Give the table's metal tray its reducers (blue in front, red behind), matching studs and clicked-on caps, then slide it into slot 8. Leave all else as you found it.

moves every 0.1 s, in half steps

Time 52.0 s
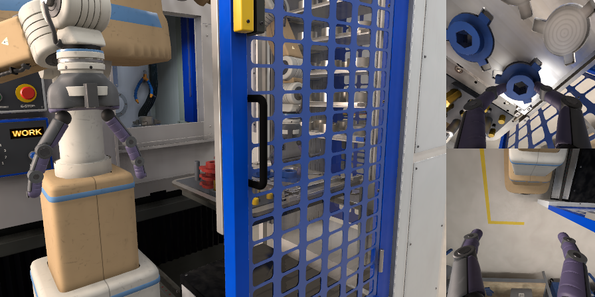C510 R451531367500600500580500559126t500426646i500574647e389493382 L548563502500600500599500484041t500529645i500471646e534442520

hold
L497504500500502500500
L497510500500504500500
L496512501
L497510503
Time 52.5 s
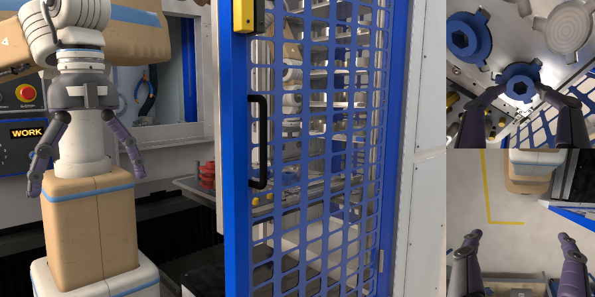C510 R451531367500600500580500559126t500426646i500574647e389492382 L548565502500600500598500482041t500529645i500471646e534444520

L499508501
L497508500
hold
L496500501
hold
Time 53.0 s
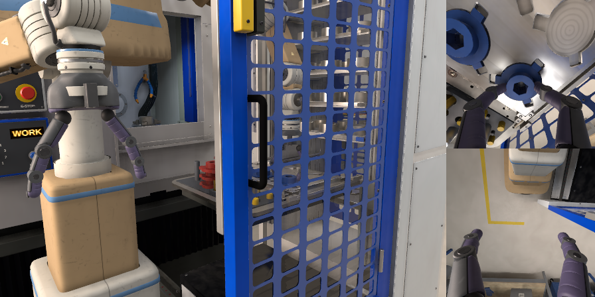C510 R451531367500600500580500559126t500426646i500574647e389492382 L548568502500600500598500482041t500529645i500471646e534446519

hold
Lt500481494i500529490
Lt500493499i500510498
Lt500501500i500499500
Lt500503500i500497500
Lt500505500i500496500
Lt500507500i500494500
Lt500505500
hold
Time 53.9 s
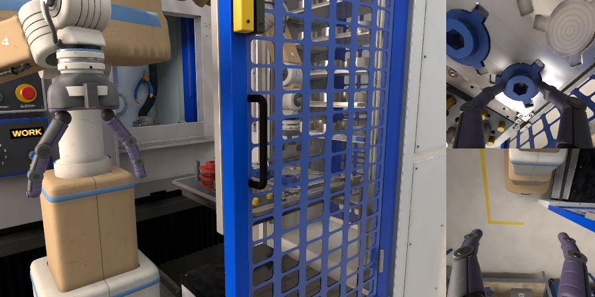C510 R451531367500600500580500559126t500426646i500574647e389492382 L548568502500600500598500482056t500537646i500464646e534446519

L497492500i500499500
L497476500
L490456501
L461440505
L430436508
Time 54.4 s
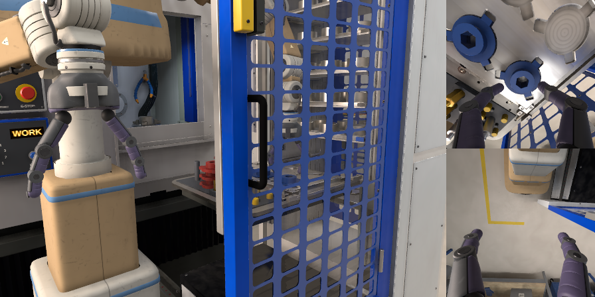C510 R451531367500600500580500559126t500426646i500574647e389492382 L547562502500600500598500482058t500538646i500463646e534439522

L406442511
L396456509
L392466510
L387474512
L386480513
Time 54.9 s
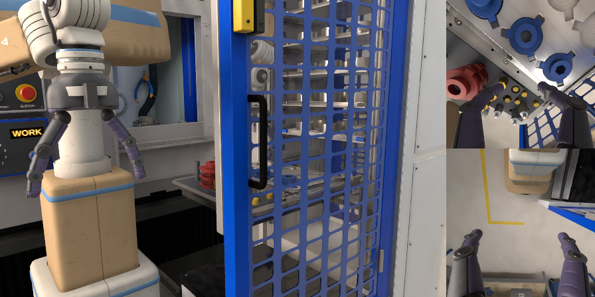C510 R451531367500600500580500559126t500426646i500574647e389492382 L520550505501600500598500482058t500538646i500463646e533428525

L385484511
L385488511
L392494510
L410504510
L440512508
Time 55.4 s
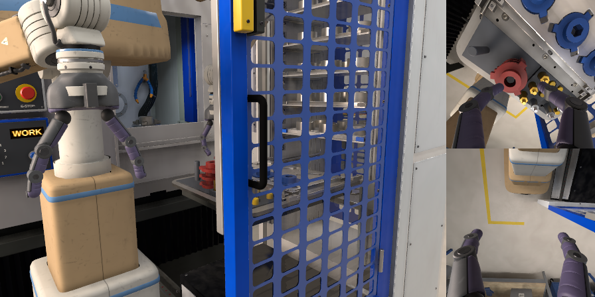C510 R451531367500600500580500559126t500426646i500574647e389492382 L494548508500600500598500482058t500538646i500463646e531437527

L466510504
hold
hold
L497498500
L497500500
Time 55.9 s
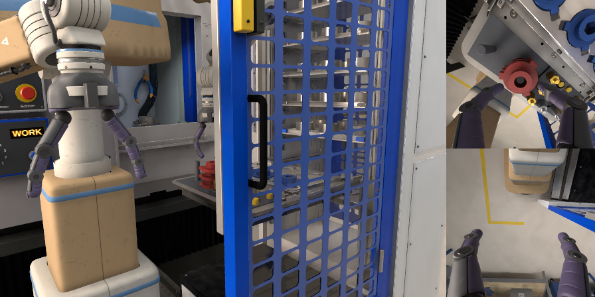C510 R451531367500600500580500559126t500426646i500574647e389492382 L490550508500600500598500482058t500538646i500463646e529442527

L497512500
L497524500
L497526500e502522490
L497522500
L499512499
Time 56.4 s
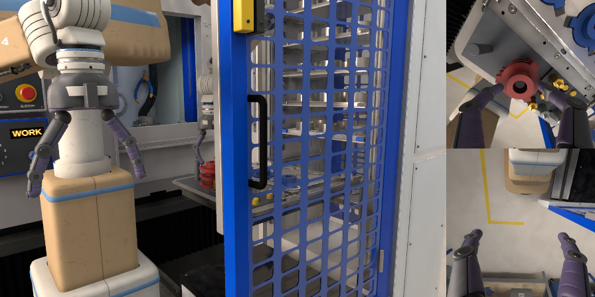C510 R451531367500600500580500559126t500426646i500574647e389492382 L490556508500600500598500482058t500538646i500463646e529446526

L497504503
hold
Lt500495500i500505500
hold
Lt500495500i500505500
Lt500496500i500505500
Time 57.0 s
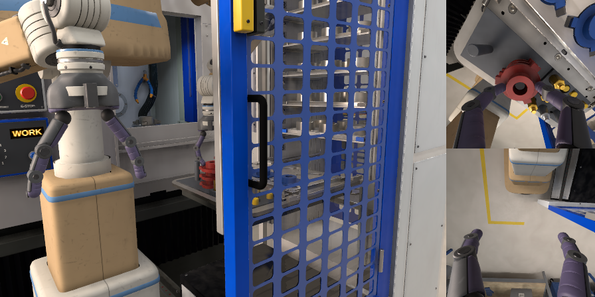C510 R451531367500600500580500559126t500426646i500574647e389492382 L490556508500600500598500482047t500532646i500468646e529447526

Lt500496500i500505500
Lt500498500i500505499
Lt500485496i500523493
Lt500472490i500540482
L497494500t500466485i500547475
L497480500t500468486i500545477
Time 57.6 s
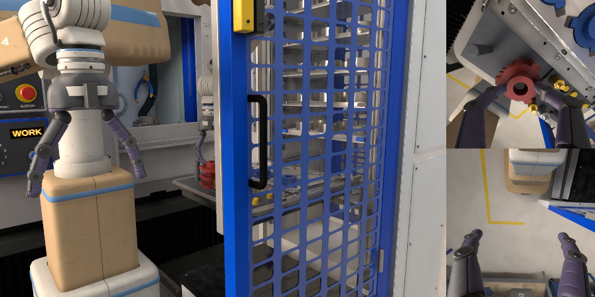C510 R451531367500600500580500559126t500426646i500574647e389492382 L490556508500600500598500482041t500529645i500471646e529447526

L499460501t500468487i500544478
L508444515t500470488i500543480
L521438530t500471489i500542481
L541450555
L559468576500502500500i500541481
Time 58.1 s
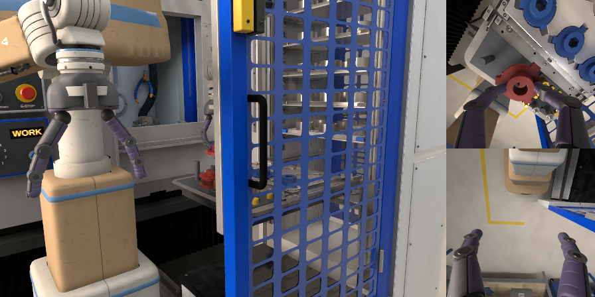C510 R451531367500600500580500559126t500426646i500574647e389492382 L495544514500600500598500482041t500529645i500471646e531432528

L567488588
L570500588t500472490i500541482
L568510586
L568514589
L567520588
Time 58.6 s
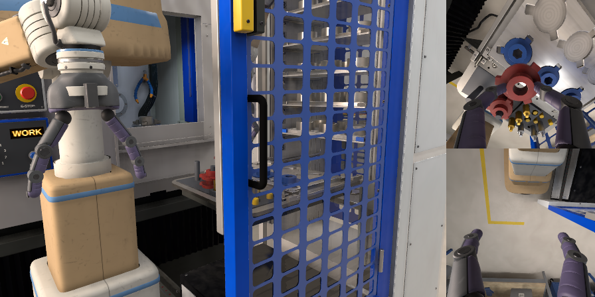C510 R451531367500600500580500559126t500426646i500574647e389492382 L513545536500600500598500481041t500529645i500471646e531423527

L568524586i500540483
L567530585
L566534583
L564542582
L562546576t500473490i500540483
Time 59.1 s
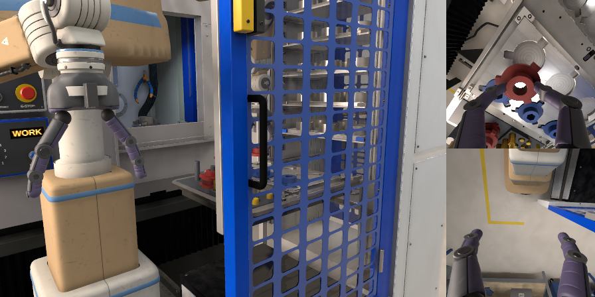C510 R451531367500600500580500559126t500426646i500574647e389492382 L533556559499600499598501481041t500528645i500471646e530436528

L545548557
L525542534
L509526513502502496500
hold
hold
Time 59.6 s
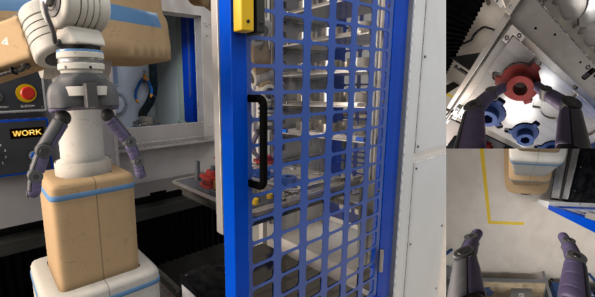C510 R451531367500600500580500559126t500426646i500574647e389492382 L538564565500600500598500480041t500528645i500471646e523451530

hold
L499496501
hold
L497500500
L497506500500502500500
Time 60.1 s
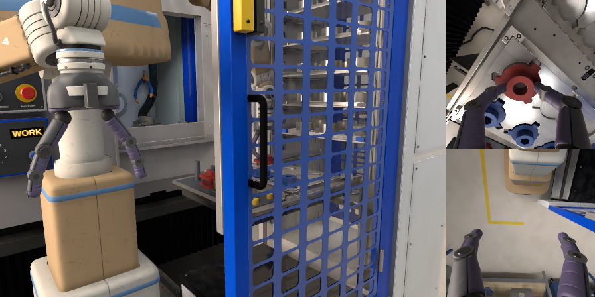C510 R451531367500600500580500559126t500426646i500574647e389492382 L538564566500600500598500480041t500528645i500471646e523452530

L496510501
L497510500
L497508500
L497508500
L494508500
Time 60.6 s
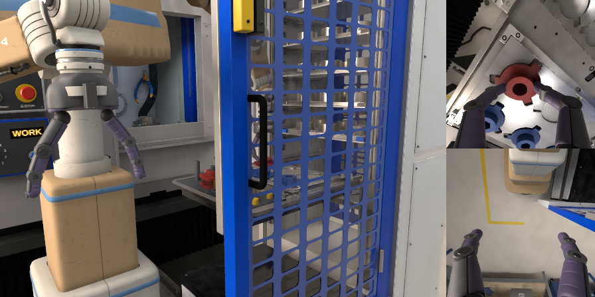C510 R451531367500600500580500559126t500426646i500574647e389492382 L538567566500600500598500479041t500528645i500471646e521455531

L496506501
hold
hold
hold
L499496499494500508500
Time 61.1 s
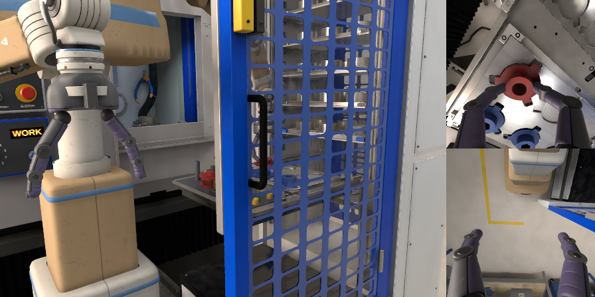C510 R451531367500600500580500559126t500426646i500574647e389492382 L538567566501600500598499479041t500527644i500470646e520456531

L500490500489500515500
L499490501e451540517
L496496501t500475492i500541482e465530509
L495506497499500501500e477524501
L495510497e479524500
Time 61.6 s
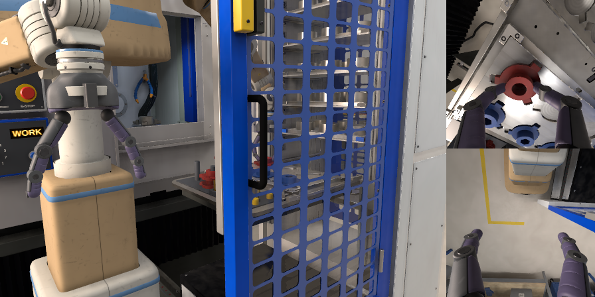C510 R451531367500600500580500559126t500426646i500574647e389492382 L539566566494600495598504479041t500527645i500470646e512463534

Le485520498
hold
Lt500476491i500540483
hold
L493508495
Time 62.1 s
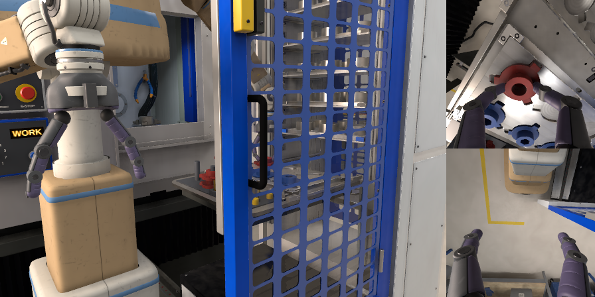C510 R451531367500600500580500559126t500426646i500574647e390492382 L539566566495600495598504479041t500527644i500469646e510464534

L493500495497498503500t500475491i500542481
L493492495t500473490i500544480
L493494495497500503500
L495498497
L495504497t500474490i500543481
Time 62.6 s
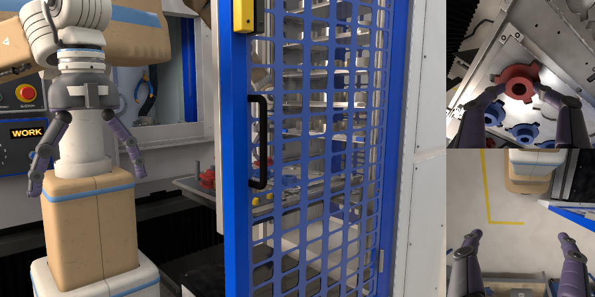C510 R451531367500600500580500559126t500426646i500574647e389493382 L539566566494600493598505479041t500527644i500470646e511464534

L493510495
Lt500475491i500542482
Lt500474491i500543481
Lt500474490i500545479
L493508498
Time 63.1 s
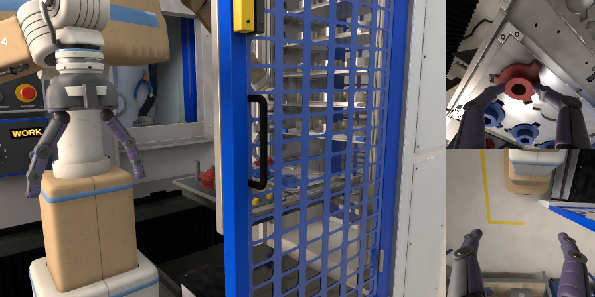C510 R451531367500600500580500559126t500426646i500574647e390492382 L539566566495600493598504479041t500526644i500469647e509465534

hold
hold
L496500501497500505500
L496492498490498506500
L497494497490498506500
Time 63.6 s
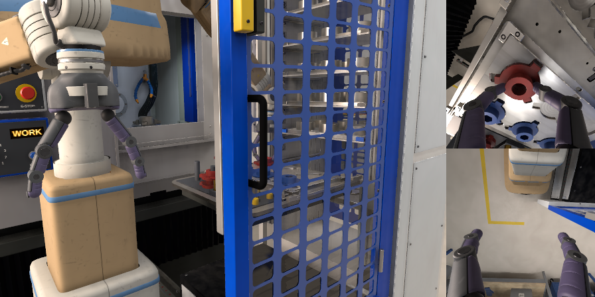C510 R452531367500600500580500559126t500426646i500574647e390493382 L539566566492599489598505480041t500527644i500469647e508467534

L497500497
L496506498
L493510495
L492510494e508512485
Le506508489
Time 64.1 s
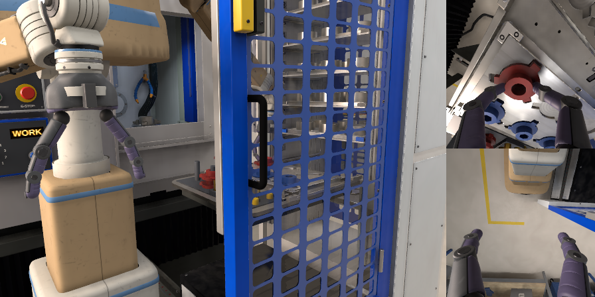C510 R451531367500600500580500559126t500426646i500574647e389492382 L539566566492599488598505479041t500526644i500469647e509469531

hold
hold
L493502498t500472489i500547477e513474512
L493494495e523450525
L492494494i500547477e515466516
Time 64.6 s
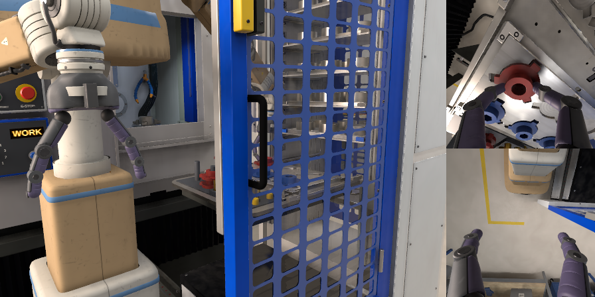C510 R451531367500600500580500559126t500426646i500574647e389492382 L539566566492599488598506479041t500526644i500469647e511465533

L493500495t500472489e501500499
L495506497t500473489i500546478e491532484
L493510495e486548472
L492510494e489542478
Le495520488
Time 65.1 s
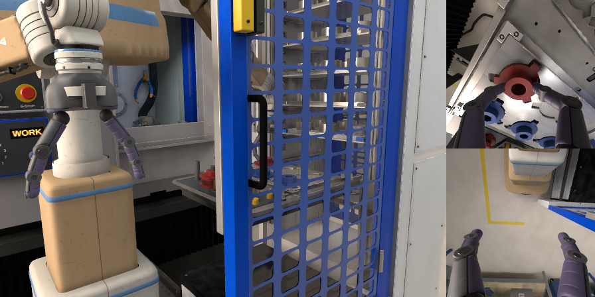C510 R451531367500600500580500559126t500426646i500574647e389492382 L539566566492599488598505479041t500526644i500469647e509469531

Lt500472489i500547477
hold
L492508497t500471488i500550475
L493502498e513476512
L493494495e521452524
Le515464516
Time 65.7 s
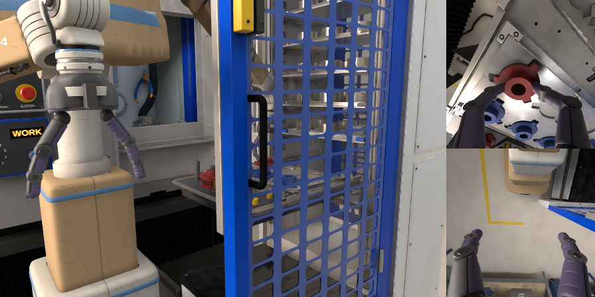C510 R451531367500600500580500559126t500426646i500574647e389492382 L539566566492599488598506479041t500526644i500469647e511465533

L493500495e500500500
L496506498t500472489i500548477e490534482
L495510497e486552469
L493510495e490544471
hold
